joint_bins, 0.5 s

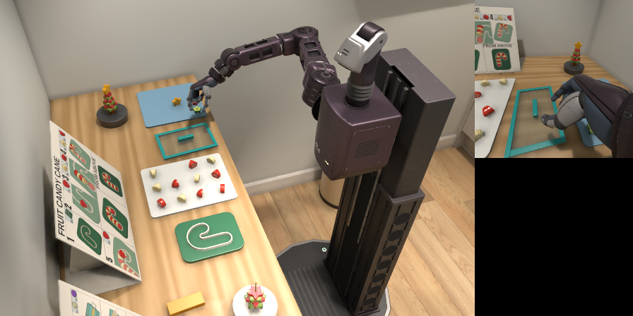R joints 100 110 -108 113 96 -34 36, 393 -412 966, 28 55 -79, 89 -45 0, 19, tips 13 17 104, 13 61 106, 6 37 63, -8 34 55, -18 33 50. Torso joints 642. Base. Camera 619 842 1968, -20 -69 -70, -96 28 0

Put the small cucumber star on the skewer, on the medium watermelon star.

132 143 115 79 153 133 88 59 128 128 128 128 128 128 128 128 128 128 128 128 128 128 128 128 128 128 128
